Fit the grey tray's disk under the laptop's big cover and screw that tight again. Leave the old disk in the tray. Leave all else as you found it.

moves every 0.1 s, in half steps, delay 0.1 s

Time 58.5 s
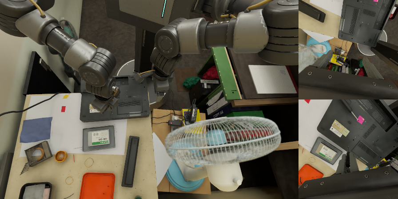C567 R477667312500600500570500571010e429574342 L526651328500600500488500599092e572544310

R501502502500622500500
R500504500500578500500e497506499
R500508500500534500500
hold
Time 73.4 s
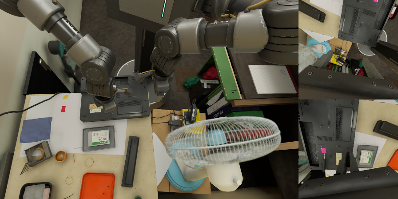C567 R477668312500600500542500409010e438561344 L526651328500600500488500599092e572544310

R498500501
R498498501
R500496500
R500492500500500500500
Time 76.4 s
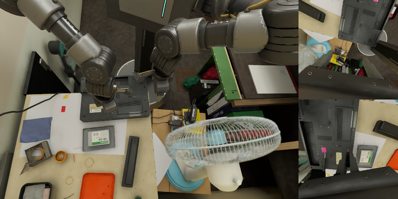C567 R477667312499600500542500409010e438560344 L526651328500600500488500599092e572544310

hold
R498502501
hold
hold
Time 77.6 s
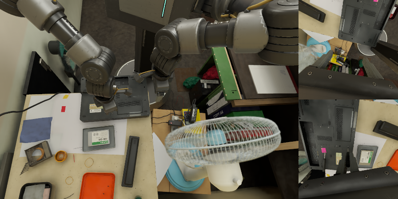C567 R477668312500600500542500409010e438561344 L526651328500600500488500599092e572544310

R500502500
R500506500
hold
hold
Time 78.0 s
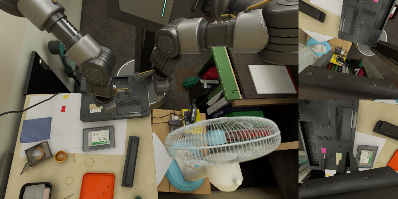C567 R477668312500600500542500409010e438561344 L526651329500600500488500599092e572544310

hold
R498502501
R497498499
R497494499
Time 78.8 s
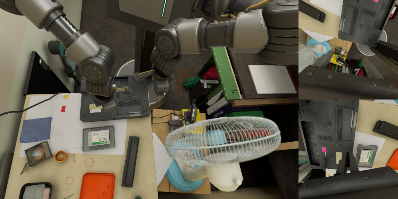C567 R477665312500600500542500409010e437559344 L526651328500600500488500599092e572544310

R500484500
R500490500
hold
R500498500
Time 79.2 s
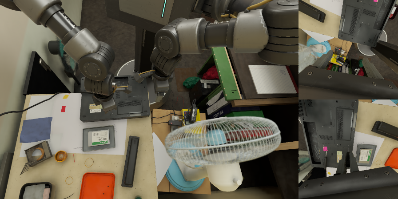C567 R477663312500600500542500409010e437558345 L526651328500600500488500599092e572544310

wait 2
R499500503500528500500
R498500505500558500500
R499500507500574500500
R500500509500574500500
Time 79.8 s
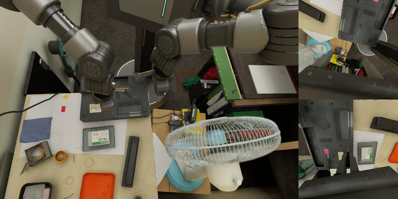C567 R477663312500600500518500402010e435560345 L526651328500600500488500599092e572544310

R499500507500574500500
R499500507500574500500
R499500507500572500500
R499500507500572500500
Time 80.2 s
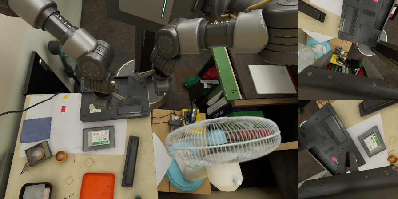C567 R476663314500600500467500406010e431563344 L526651328500600500488500599092e572544310

R500500509500574500500e491510500
R501500508500574500500
R499498507498574501500
R499498507500574500500
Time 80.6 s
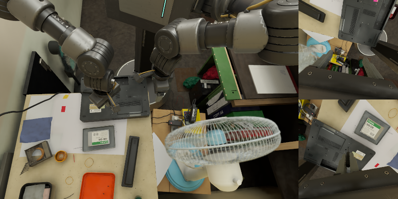C567 R476663315500600500424500435010e429565344 L526651328500600500488500599092e572544310

R497500508500574500500
R499500507500574500500
R499500507500574500500
R501500508501574502500
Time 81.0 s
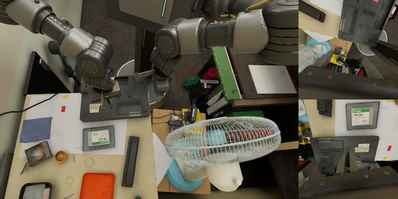C567 R476663317500600500403500475010e427568344 L526651328500600500488500599092e572544310

R500500509500574500500
R499500507500574500500e496506500
R499500507500574500500e496496502
R499500507500574500500e501490502
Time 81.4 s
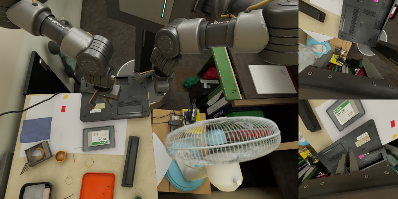C567 R476663318500600500405500532010e425570344 L526651328500600500488500599092e572544310

R499498507500574500500
R499498507500572500500
R499500507500574500500e496506500
R499500507500574500500e501492502
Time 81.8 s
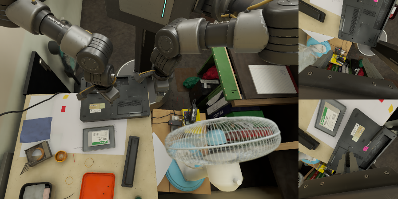C567 R476663319500600500429500570010e425570344 L526651328500600500488500599092e572544310

R499500507500574500500e503486503
R500500509500574500500
R500500509500574500500
R499500507502574499500e498500501
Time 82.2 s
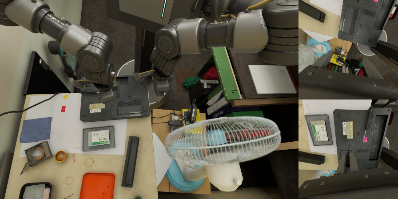C567 R475663321500600500473500596010e424569344 L526651328500600500488500599092e572544310

R499500507500574500500e501490502
R499498507500574500500
R501498508500574500500
R499500507500574500500e494506501
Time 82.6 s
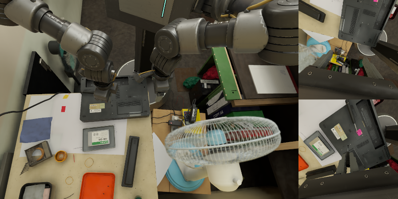C567 R475663323500600500531500595010e423570344 L526651328500600500488500599092e572544310

R497500508500574500500e503488503
R499500507500574500500
R499498507500574500500e496498502
R499500507500572500500
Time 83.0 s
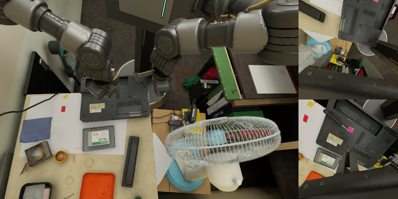C567 R475663324500600500574500567010e423569345 L526651328500600500488500599092e572544310

R498498505500566500500
R499500507500558500500
R500500504500542500500
R502500504500526500500
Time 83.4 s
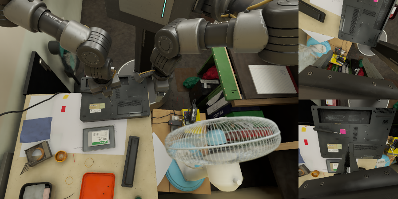C567 R475663325500600500596500529010e422571345 L526651328500600500488500599092e572544310

R501500502500512500500
hold
hold
hold
hold
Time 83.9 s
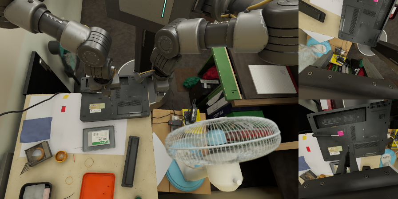C567 R475663325500600500598500521010e422572345 L526651328500600500488500599092e572544310

R502508499
R502518499
R502522499
R499518498
R500512500
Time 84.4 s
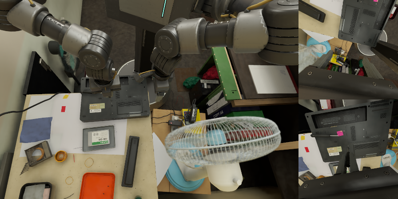C567 R475666325500600500598500521010e422574344 L526651328500600500488500599092e572544310

R500508500e502500499
R500508500
R500508500
hold
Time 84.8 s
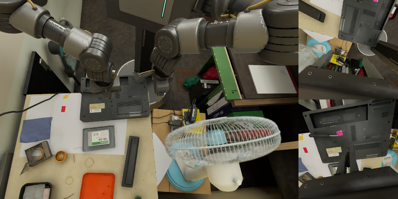C567 R475668325500600500598500521010e423575344 L526651328500600500488500599092e572544310

hold
R498508501
R498510501
hold
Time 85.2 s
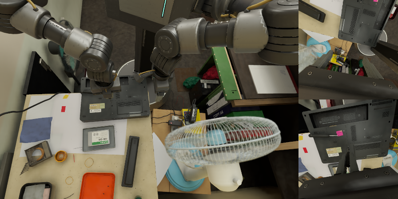C567 R475668325500600500598500521010e423575344 L526651329500600500488500599092e572544310

R498512501
R498512501500492500500
R498510501500484500500
R498512501502478499500
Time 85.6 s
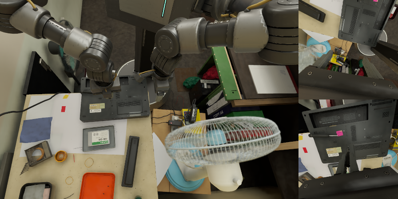C567 R475668325500600499597500524010e422575344 L526651329500600500488500599092e572544310

R498512501502478499500
R498512501500478500500
R498512501500478500500
R498512501502478499500
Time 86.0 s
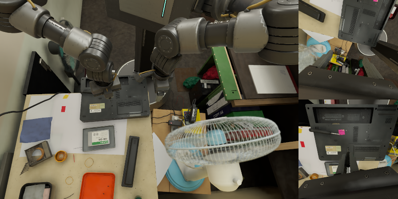C567 R475668325500600499593500537010e422575344 L526651329500600500488500599092e572544310

R498512501503478501500
R498512501501478502500
R498512501500478500500
R498512501500478500500
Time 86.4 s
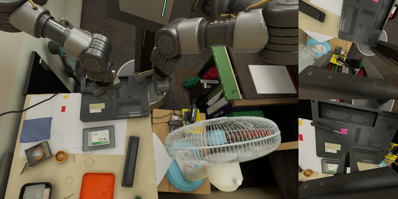C567 R475668325500600500587500550010e423574344 L526651329500600500488500599092e572544310

R498512501502478499500e506496499
R498512501502478499500e506496499
R498512501500478500500e502502499
R498512501501478502500
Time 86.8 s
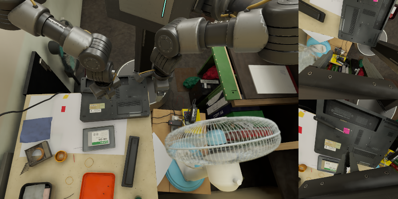C567 R475668325500600500578500562010e423572344 L526651329500600500488500599092e572544310

R498512501501478502500
R497512499502478499500
R498512501500478500500
R498512501500480500500
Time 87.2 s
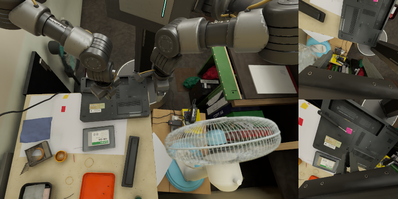C567 R475668325500600500568500574010e423572344 L526651329500600500488500599092e572544310

R498512501500478500500
R497512499502478499500
R497512499503480501500
R498512501501480502500
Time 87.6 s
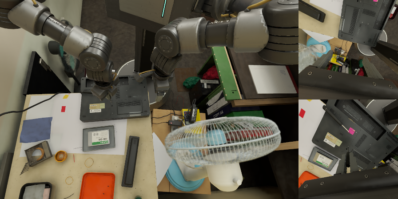C567 R475668325500600500554500584010e423572344 L526651329500600500488500599092e572544310

R498512501500478500500
R498512501500478500500
R497512499500478500500
R498512501500478500500
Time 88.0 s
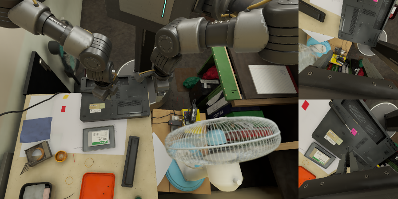C567 R475668325500600500541500591010e424571344 L526651329500600500488500599092e572544310

R497512499500478500500
R497512499501478502500
R497512499501480502500e510498498
R498512501500480500500
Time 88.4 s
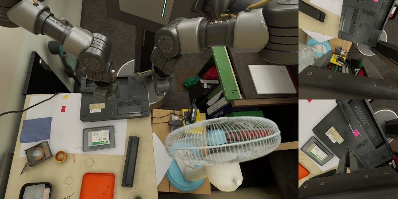C567 R475668325500600500529500596010e424571344 L526651329500600500488500599092e572544310

R498512501500478500500
R498512501500478500500
R497512499501478502500
R497512499501478502500
